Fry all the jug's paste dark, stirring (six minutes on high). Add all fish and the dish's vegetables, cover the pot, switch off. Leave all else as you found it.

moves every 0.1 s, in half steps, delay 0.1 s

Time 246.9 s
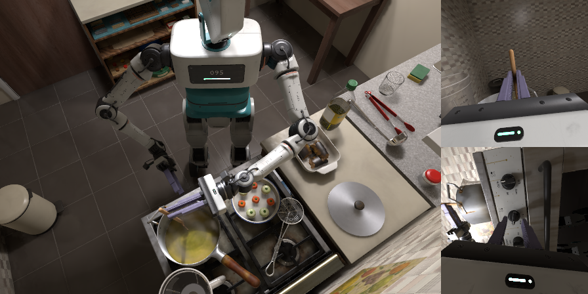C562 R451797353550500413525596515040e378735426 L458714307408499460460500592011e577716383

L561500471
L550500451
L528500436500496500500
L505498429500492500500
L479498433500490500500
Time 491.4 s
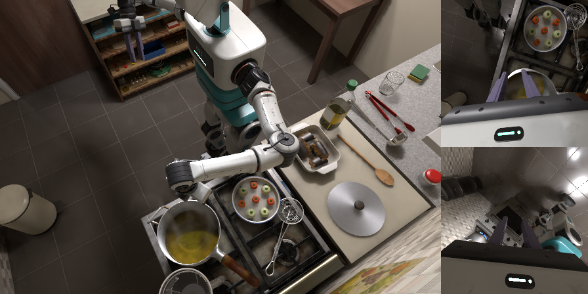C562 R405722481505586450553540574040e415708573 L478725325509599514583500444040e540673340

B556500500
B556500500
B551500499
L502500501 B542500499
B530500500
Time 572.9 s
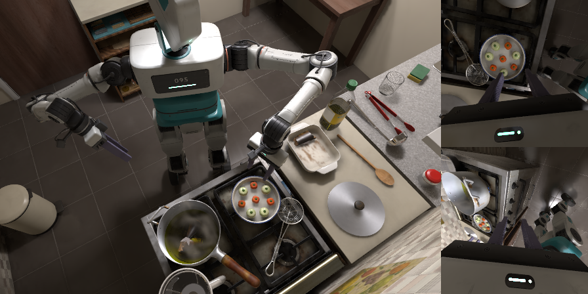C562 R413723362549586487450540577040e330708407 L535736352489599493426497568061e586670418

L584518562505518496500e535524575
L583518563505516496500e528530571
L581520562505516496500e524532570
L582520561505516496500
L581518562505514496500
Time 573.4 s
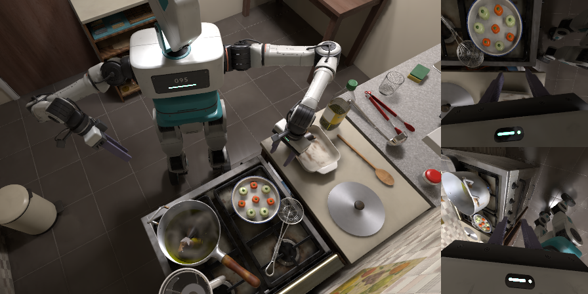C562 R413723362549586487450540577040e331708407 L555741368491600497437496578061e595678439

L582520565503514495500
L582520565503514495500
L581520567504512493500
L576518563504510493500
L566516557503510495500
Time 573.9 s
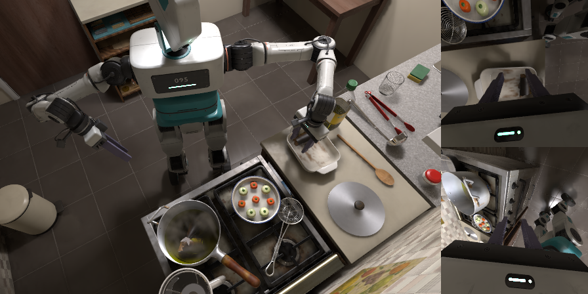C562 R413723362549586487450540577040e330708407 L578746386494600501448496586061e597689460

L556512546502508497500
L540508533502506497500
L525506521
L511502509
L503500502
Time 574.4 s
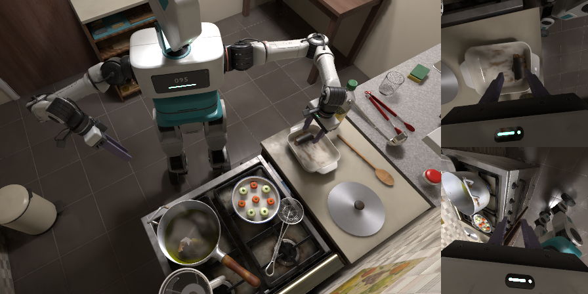C562 R413723362549586487450540577040e330708407 L593750398498600503455496589061e595695470

hold
hold
L498502499498492499540e498510499
L497502501498482499540
L499500502500472500540
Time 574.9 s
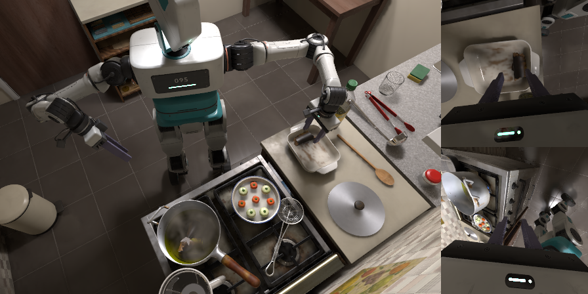C562 R413723362549586487450540577040e330708407 L594750399498600504454496589061e595696471

L498502503501466498540
L496502502499464497520
L498502503498464499500
L498502503498464499500
L499502502498464499500
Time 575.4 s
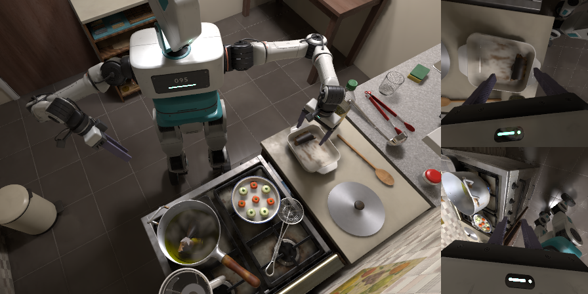C562 R413723362549586487450540577040e330708407 L593751400499600502428498569107e595697472

L499502502501464498500
L497502501501464498500
L497502501498464499500
L498502503498464499500
L498502503499464497500e498510503
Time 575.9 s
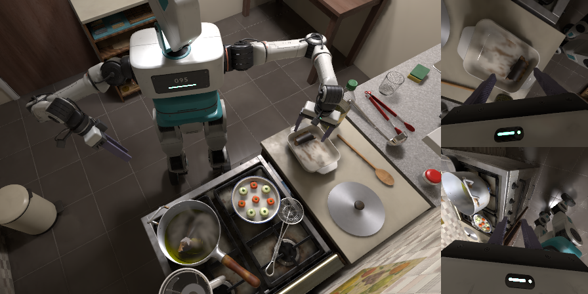C562 R413723362549586487450540577040e331708407 L593751400499600501409499540107e594697473

L498502503499464497500
L497502501498464499500
L498502503500464500500
L498500503500464500500
L498502503498466499500
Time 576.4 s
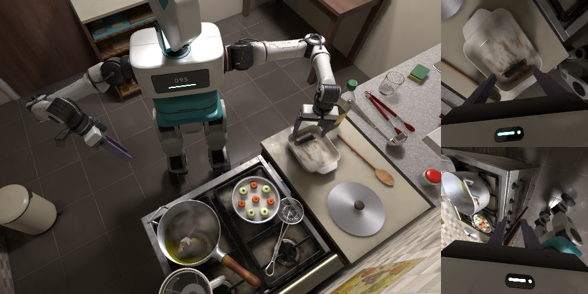C562 R413723362549586487450540577040e330708407 L592752401501600501401501510107e594699474

L499502502499470497500
L499502502501474498500
L497500501500480500500
L499500502500486500500
L500500500
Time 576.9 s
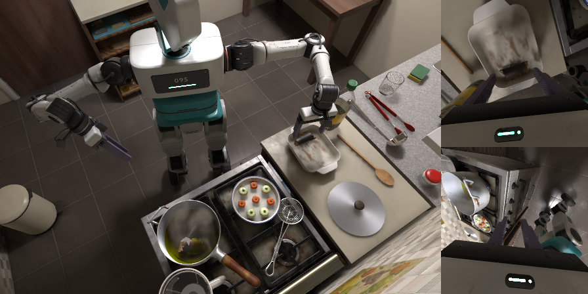C562 R413723362549586487450540577040e330708407 L591752402501600501402502479107e594699475

hold
hold
hold
L502514501
L502528501
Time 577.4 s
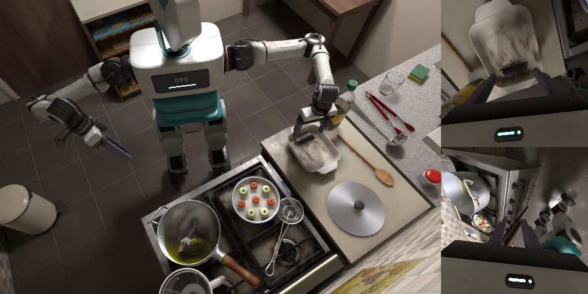C562 R413723362549586487450540577040e330708407 L591752402501600501403502477107e594698475

L502544501e497510508
L502552501
L502544501
L500534500
L500524500
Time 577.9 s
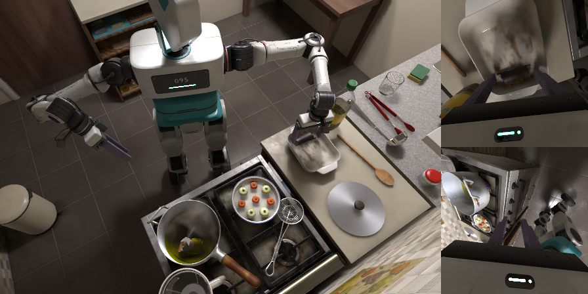C562 R413723362549586487450540577040e331708406 L592763402501600501403502477107e593699476

L500518500
hold
L500502500
hold
L500502500500500500497
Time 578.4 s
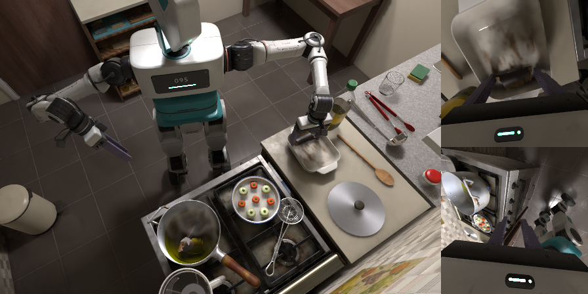C562 R413723362549586487450540577040e331708406 L592767402501600501403501477107e593699476

hold
hold
hold
L500502500501500498497
hold
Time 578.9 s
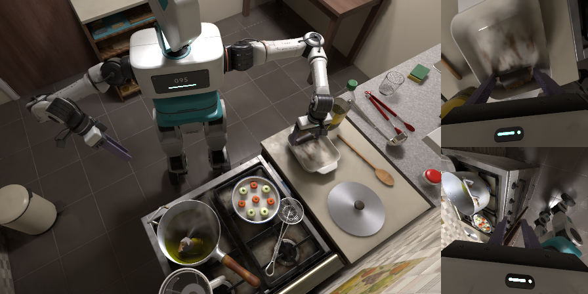C562 R413723362549586487450540577040e330708406 L592767402501600501403501477104e593699477

L502502501500500500497
hold
hold
L502502501501500498497
hold
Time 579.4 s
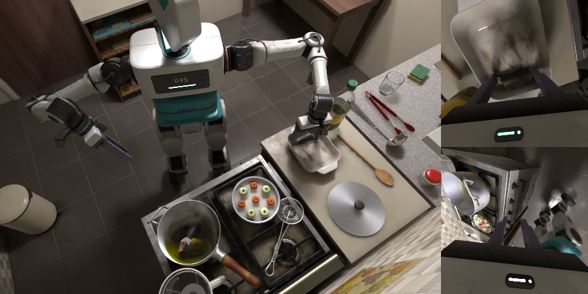C562 R413723362549586487450540577040e330708406 L592767402501600500403501477099e593699477

hold
hold
L502502501499500497497
L502502501499500497496
L502502501501500498508
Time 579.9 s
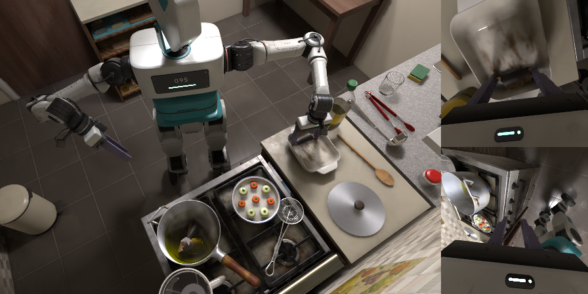C562 R413723362549586487450540577040e330708406 L591767402501600500403501477096e593700477

hold
L503502502501500498508
hold
hold
hold
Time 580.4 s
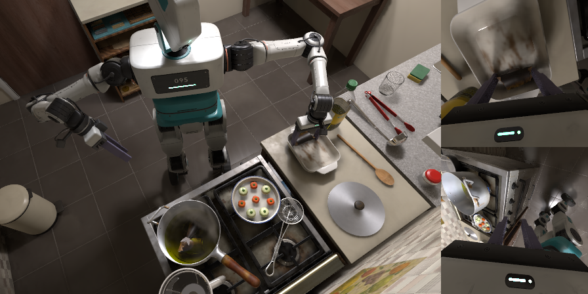C562 R413723362549586487450540577040e330708406 L591767402501600500403501477095e593699477

hold
hold
hold
L503500499
L504492498
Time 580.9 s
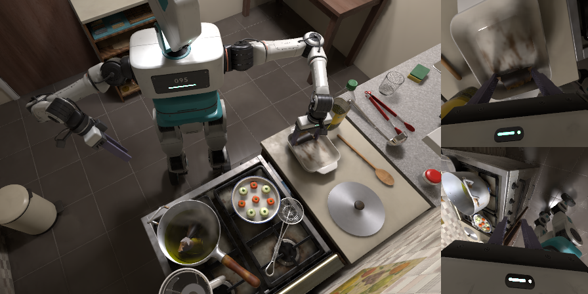C562 R413723362549586487450540577040e330708406 L592767402501600500403501477095e593699477

L505478496
L503452495
L499430494
L488426490500504500500
L474436478501510503500
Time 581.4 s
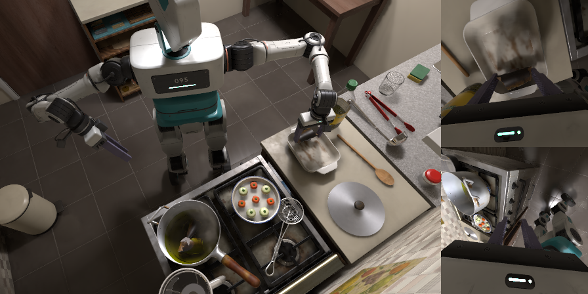C562 R413723362549586487450540577040e331708406 L592759401502600500403502477094e594698475

L452456457499520504500
L432474436499528504500
L420484429499528504500
L418484428498526506500
L420482429497524505500e499452421
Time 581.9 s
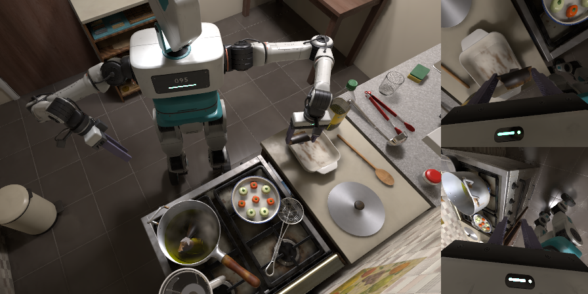C562 R413723362549586487450540577040e331708406 L578746388499600500400499496094e597690460

L422480430495522504500e492448421
L422478430493520503500e484450418
L420478429494516501500
L419480430494514501500
L420480432494514501500
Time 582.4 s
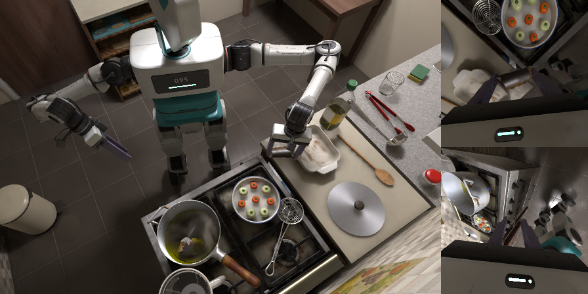C562 R413723362549586487450540577040e330708407 L556741368496600498401497516094e594676436

L420478432494512501500
L419480430494510501500e453466422
L420482432494508498500
L419480430494506498500
L418482432493504500500
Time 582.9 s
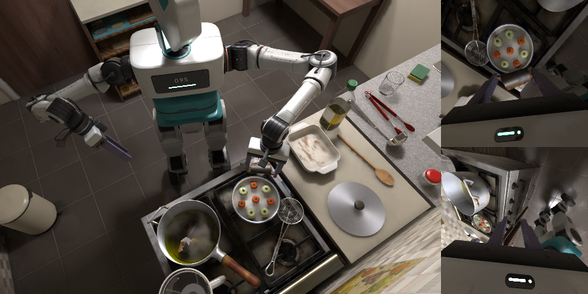C562 R413723362549586487450540577040e330708407 L533735349496600494404498527094e582667413

L418484432493504500500
L419486433493502500500
L417486434493502500500
L417490434491502499500e420488448
L417492434
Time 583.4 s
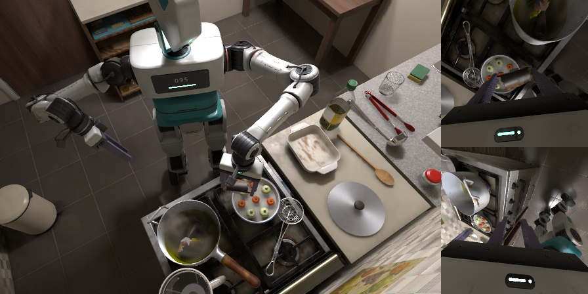C562 R413723362549586487450540577040e330708407 L511731331496599489405500530094e563664395

L415494433493500500500
L414498434492500502500
L414500434492500502500
L415504436493500503500
L418512439493500503500
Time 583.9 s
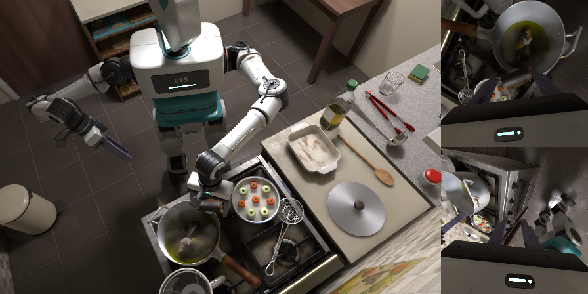C562 R413723362549586487450540577040e330708407 L489730314496599484405501530094e537665382

L426524442493500503500
L452550457
L480576473
L498584482
L499576487499500502500
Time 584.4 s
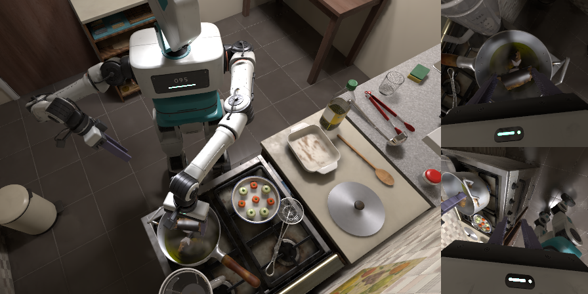C562 R413723362549586487450540577040e330708407 L471741300495598481405501530094e513677377

L499556494
L499536497
L500516500
hold
hold
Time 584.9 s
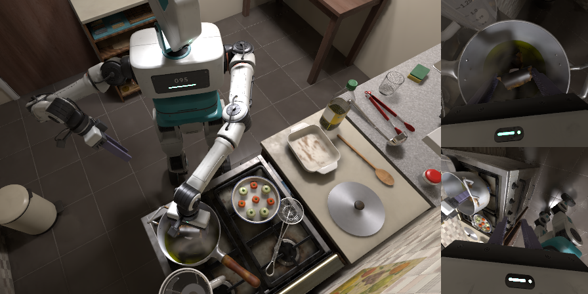C562 R413723362549586487450540577040e330708407 L470755298494598480405500530094e512684376

hold
hold
R525508495503500499481 L502500501500500500514
R551518488 L502496501
R575524484503502499500 L503474502
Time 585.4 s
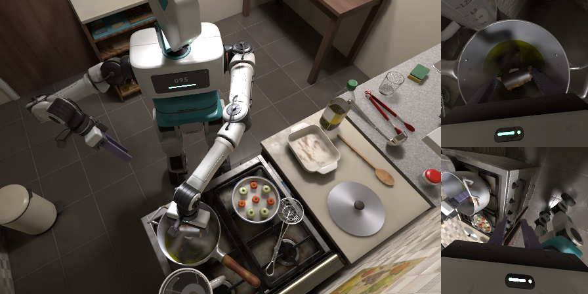C562 R415723362549586488450539578040e332709404 L470755299494598480405500530094e513684376

R588530486504502498500 L503446507
R596532488502502497500 L502418511
R598534489 L508406513500498500500
R598534492 L533420515503492499500
R597532494498502499500 L561446516506482499497
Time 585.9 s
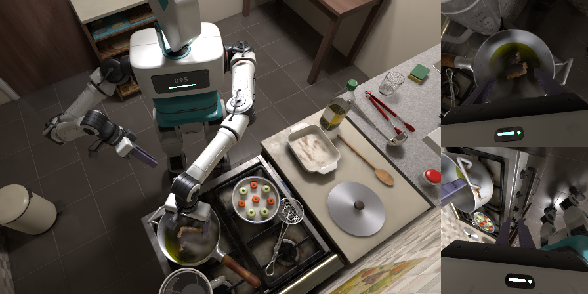C562 R439732358550586489452538579021e348718385 L471738300494598480405500530108e516675377

R597532494497502498500 L587470516506474499500
R598534497e579532466 L603488517505470496500
R597534498497502498500e583530471 L608498518505466496500
R597534498 L609502516503466495500e566480519
R597532498497500498500 L609504516500466493497e564480523
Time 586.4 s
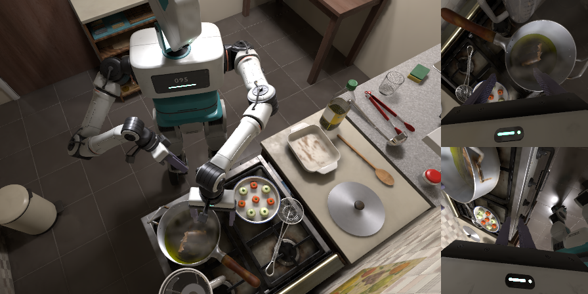C562 R463740357550586488452539579021e371726373 L492730304500598483400501509106e534668381

R595532500497500498500 L608506518498466492500
R595532500498502499500 L610510519498468492497
R597532498 L611512517498468492500
R598532499497502501500 L608514518497466491497
R594530499499504502500 L608518518495466490500
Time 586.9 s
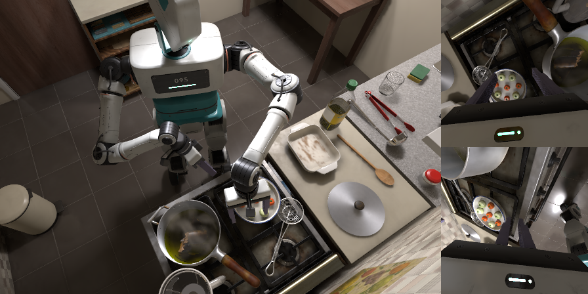C562 R493750357550585486453541579021e393729368 L525732310513598483404508474099e551664388

R585526498e575504506 L608518518493468488497
R572522496e564504508 L608518518492468490500
R552516498501502498500 L607518519490468489497
R533510497 L607520519489468488500
R516504498500502500500 L607520519489468488497
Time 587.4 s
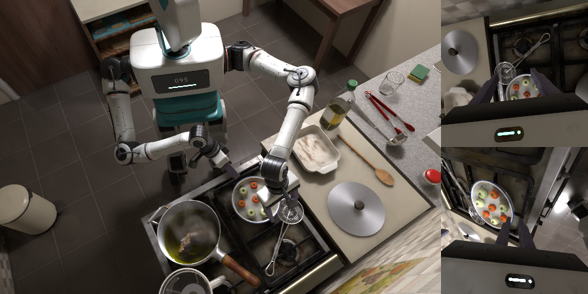C562 R514757357548586484454540579021e413729369 L555737315527595483418513444090e565665396

L607520519489468488500e531504525
L607520519487468487497e533514526
L605520518485470486500e536526526
R500500500 L607522519484470487497e536530526
L607520519484470487500e533532526
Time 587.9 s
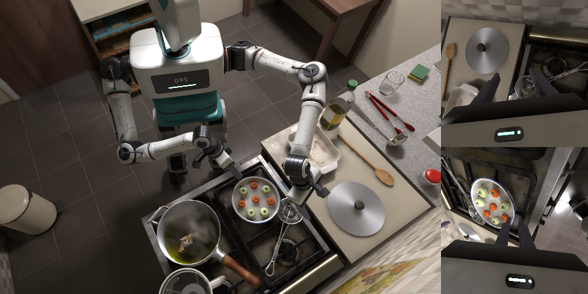C562 R516757357548586484455540580021e414729369 L585743320543588482440513421084e575669403

L607520522484470487497e529528526
L606518521483470486500e524524522
L593516518483474489497e519520519
L576514516485480490500e516522515
L556508513488486492497e516524513
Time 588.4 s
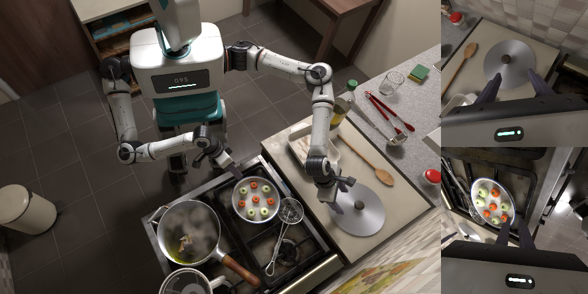C562 R516757357548586484455540580021e414729369 L611748325556581483464506407075e582676410

L536504507493490496500e509518508
L518502505497494498497
L504502501
L500500500501500498497
hold
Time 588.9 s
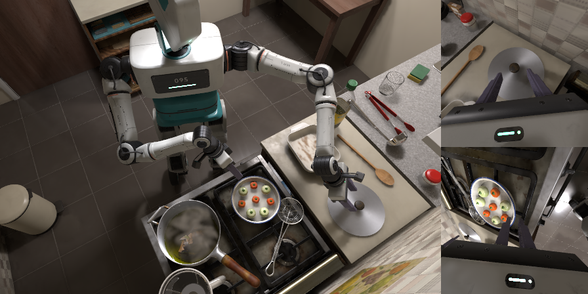C562 R516757357548586484455540580021e414729369 L622750328562577483474500403069e584680412

L500500500500500500497
hold
L498500499500500500497
hold
L500500500
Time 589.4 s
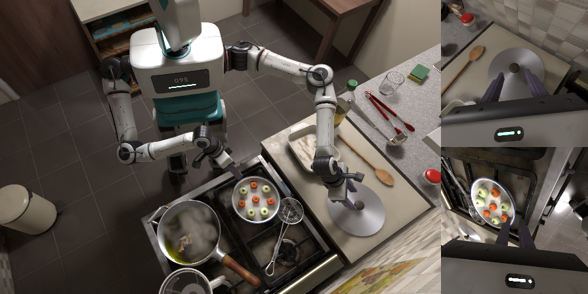C562 R516757357548586484455540580021e414729369 L622750328562577484474500403060e584680412

hold
R503506499
R511520498
R520534494
R526542493
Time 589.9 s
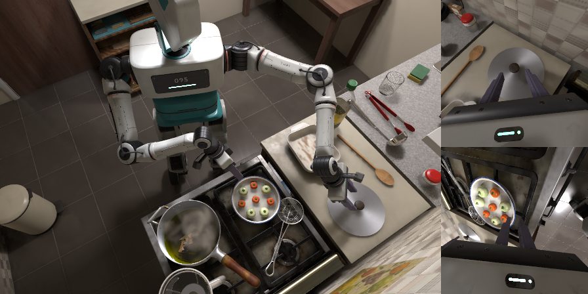C562 R516758357548586484455540580021e415729370 L622750328562577484474501403060e584680411

R526544493
R519534496
R514520497
R508514495
R505510496
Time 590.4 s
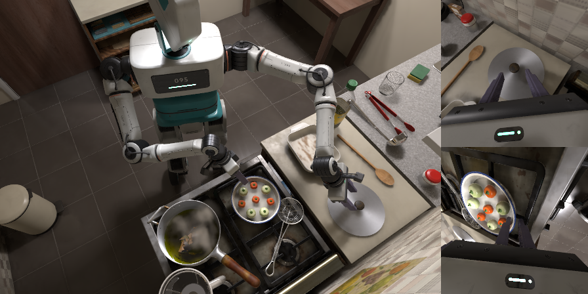C562 R523769355548586484455540580021e418732372 L622750328562577484474501403060e584680411

R503506499
hold
hold
R502504501501500498479
hold
